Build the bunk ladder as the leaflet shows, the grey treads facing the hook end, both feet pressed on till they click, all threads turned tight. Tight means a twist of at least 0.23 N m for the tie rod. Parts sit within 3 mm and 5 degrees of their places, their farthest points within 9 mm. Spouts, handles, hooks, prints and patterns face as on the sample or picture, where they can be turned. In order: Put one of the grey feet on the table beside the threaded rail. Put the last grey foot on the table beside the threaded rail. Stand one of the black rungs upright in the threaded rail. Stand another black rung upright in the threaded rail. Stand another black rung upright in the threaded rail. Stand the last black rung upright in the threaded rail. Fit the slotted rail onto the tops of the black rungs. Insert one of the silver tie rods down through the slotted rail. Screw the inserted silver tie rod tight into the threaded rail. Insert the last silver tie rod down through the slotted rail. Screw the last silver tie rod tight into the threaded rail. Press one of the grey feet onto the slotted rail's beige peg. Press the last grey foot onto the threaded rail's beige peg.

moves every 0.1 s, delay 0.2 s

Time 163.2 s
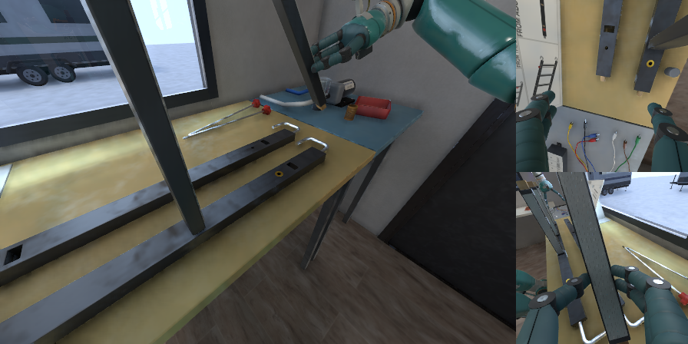C541 R527517355414541470470506595028t500477645i512520646m488524647e597518305 L359526210482598510570520432126t500575645i512426647m488426647e399453137 E460540

R492501472495490514500e500510488
R492502472495489514500e495513489
R492503472495489514500e495512489
R492503472495489513500e497509490
R492502472496489513500e493510490
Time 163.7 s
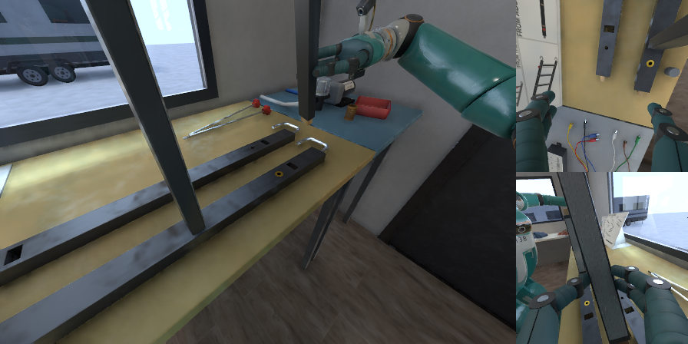C541 R524517341413516454454506588028t500477645i512520646m488524647e596525299 L359526210482598510570520432126t500575645i512426647m488426647e399453137 E460540

R492503471495489513500
R492502474496490513500e490512490
R494501484498494508500e496506495
hold
Rt500535482i500475489m500471489
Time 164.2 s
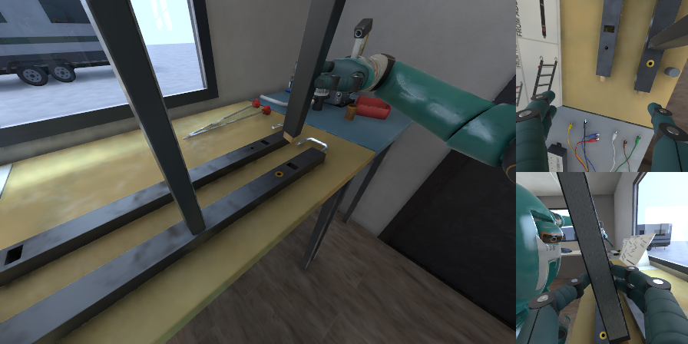C541 R520518325423491437437499578028t500477645i512520646m488524647e592531292 L359526210482598510570520432126t500575645i512426647m488426647e399453137 E460540

hold
R500500500
R501502500499499495500
R501504500499499491500
R501504501499500490500
R501505501499500490500
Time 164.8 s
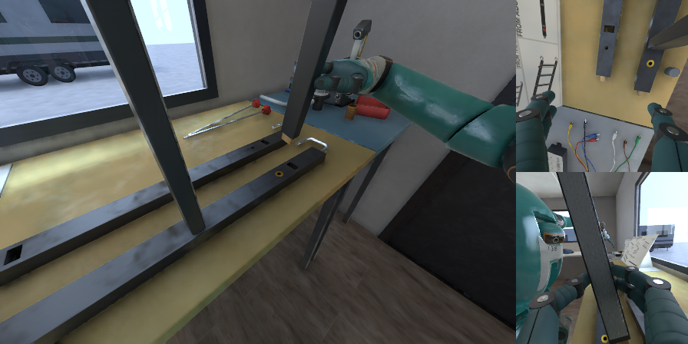C541 R520518325423495436436503577028t500477645i512520646m488525647e594530293 L359526210482598510570520432126t500575645i512426647m488426647e399453137 E460540

R501505501499500494500
R500506500
R500507500
R500506500
hold
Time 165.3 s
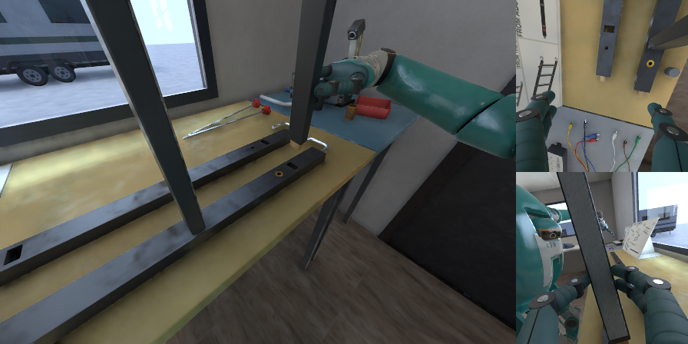C541 R520521325423502436437511577028t500477645i512520646m488525647e595529294 L359526210482598510570520432126t500575645i512426647m488426647e399453137 E460540

hold
hold
R500503500
R500507500
R500508500
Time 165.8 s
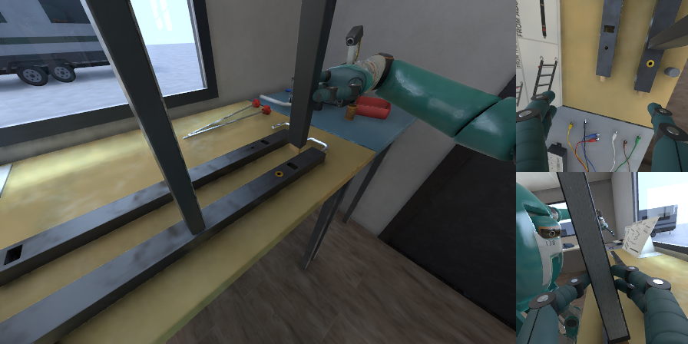C541 R520523325423502436437510577028t500477645i512520646m488525647e595529294 L359526210482598510570520432126t500575645i512426647m488426647e399453137 E460540

R500508500e504497501
R500508500e507494502
R500507500500500499500e505495502
R500500500e503497502
R500495500t500527488i500481492m500478493
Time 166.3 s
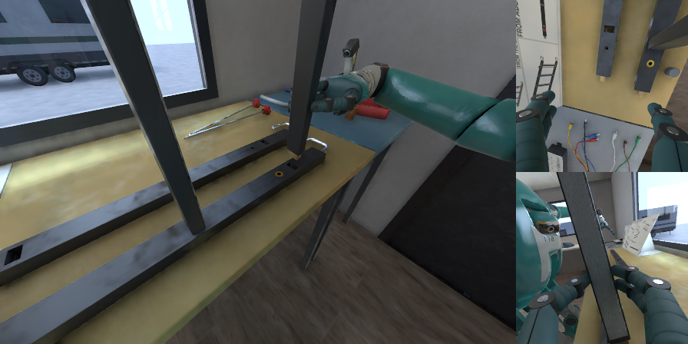C541 R520528325423503436437511577028t500477645i512520646m488525647e596528294 L359526210482598510570520432126t500575645i512426647m488426647e399453137 E460540

R500495500t500510497i500493498m500492498
Rt500499500i500501500m500501500
Rt500498500i500502500m500502500
Rt500497500i500503500m500503500
Rt500496500i500503500m500504500
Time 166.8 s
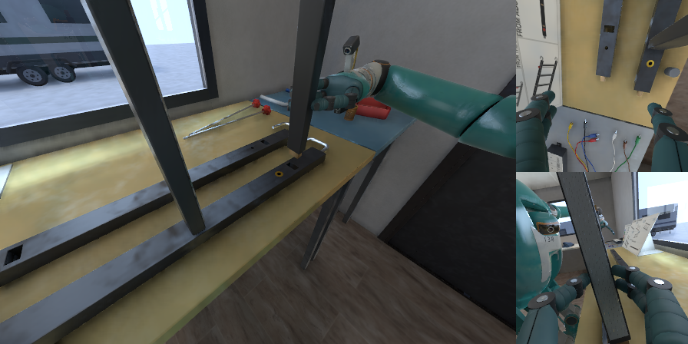C541 R520526325423503436437511577032t500475646i512522646m488527648e597527295 L359526210482598510570520432126t500575645i512426647m488426647e399453137 E460540

Rt500492500i500509500m500507499
Rt500494500m500505499
Rm500503499
Ri500503501
Rt500499500
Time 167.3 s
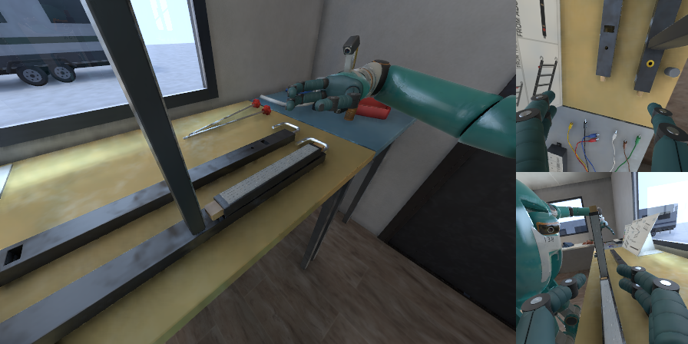C541 R520526325423503436437511577047t500468645i512530646m488533647e597527295 L359526210482598510570520432126t500575645i512426647m488426647e399453137 E460540

Rm500499500
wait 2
R498502498506499495500
R496505496511499489500
R495506496513499486500
R494506495514499487500
R494506495514499487500
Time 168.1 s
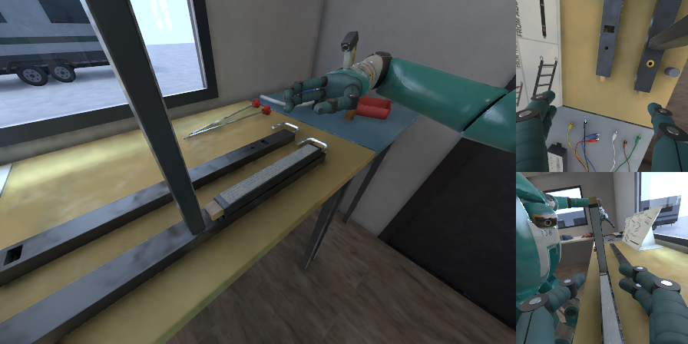C541 R519527324424514436437509577048t500467645i512532647m488532647e599525296 L359526210482598510570520432126t500575645i512426647m488426647e399453137 E460540

R494507496513499486500
R494506496513499487500
R494506495513499487500
R494506495514499487500
R494506495514499487500
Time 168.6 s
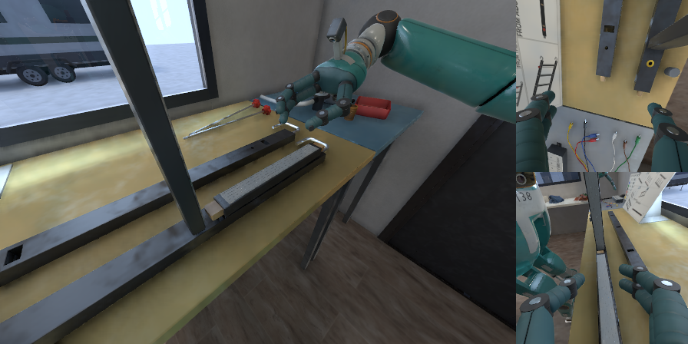C541 R516532322435551444437504577048t500467645i512532647m488532647e604518300 L359526210482598510570520432126t500575645i512426647m488426647e399453137 E460540

R494506495513499487500
R494507494513499487500
R493507494513500487500
R493507495513499487500
R494507495513499486500
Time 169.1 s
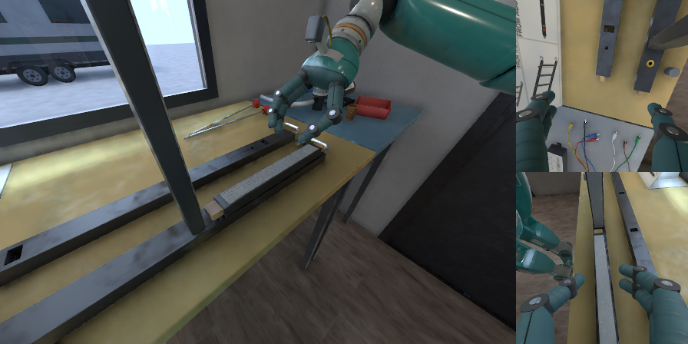C541 R514537319451578460436499577048t500467645i512532647m488532647e604511306 L359526210482598510570520432126t500575645i512426647m488426647e399453137 E460540

R494507494514499487500
R493507494514499487500
R493507494513499487500
R493507494513499487500e475500515
R494507494512499488500e475497515
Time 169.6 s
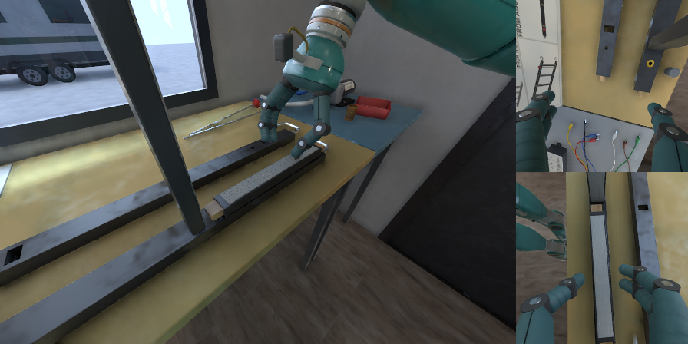C541 R511541317474595482434496575048t500467645i512532647m488532647e596506315 L359526210482598510570520432126t500575645i512426647m488426647e399453137 E460540

R496505497507499492500e484495511
R499501500503500497500
hold
hold
R501512500500500501500
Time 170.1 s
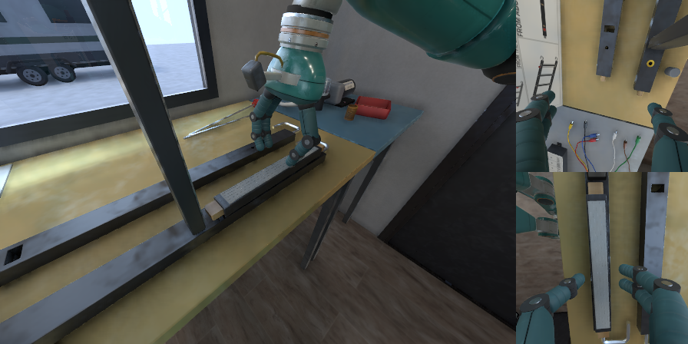C541 R509543315488599497433494574048t500467645i512532647m488532647e589505319 L359526210482598510570520432126t500575645i512426647m488426647e399453137 E460540

R502522500
R502522499500500501500
R501515500
R500513500
R500512500
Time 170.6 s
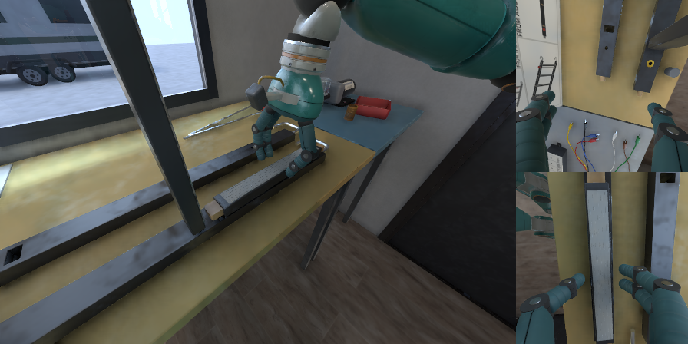C541 R510551315486599497433493574048t500467645i512532647m488532647e591508316 L359526210482598510570520432126t500575645i512426647m488426647e399453137 E460540

hold
R500502500
hold
R500500500t500505500i500494500m500495500
hold
Rt500505500m500495500
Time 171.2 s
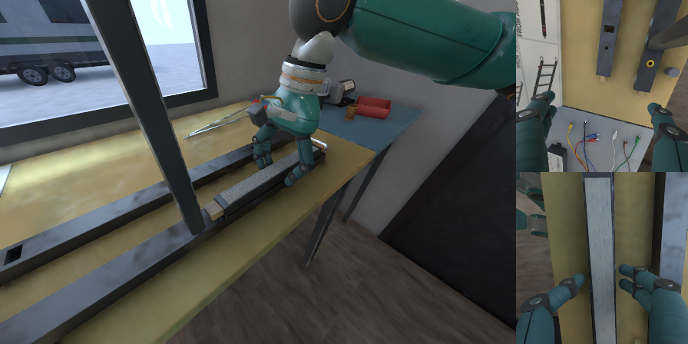C541 R510555315486599497433493574048t500467645i512532647m488532647e592509315 L359526210482598510570520432126t500575645i512426647m488426647e399453137 E460540

Rt500505500i500494500m500494500
Rt500505500i500494500m500494500
Rt500505500i500494500m500494500
Rt500505500i500494500m500494500
Rt500501499i500498499m500499499
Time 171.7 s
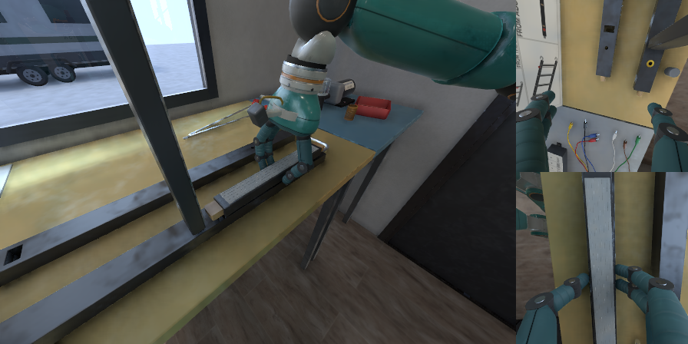C541 R510555315486599497433493574032t500474646i512523647m488524647e592509315 L359526210482598510570520432126t500575645i512426647m488426647e399453137 E460540

Rt500514495i500489496m500490496
Rt500527488i500479491m500480492
Rt500535482i500473488m500474489
Rt500534483
hold
Rt500532484
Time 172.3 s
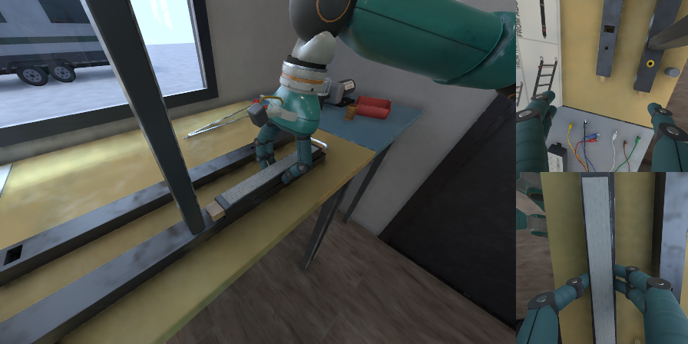C541 R510555315486599497433493574027t500477645i512521646m488521646e592509315 L359526210482598510570520432126t500575645i512426647m488426647e399453137 E460540

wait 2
R502489503500501500500
R505479505499502500500
R507475507497502503500
R507475507494501506500
R507475507491500509500
R507477506489500512500
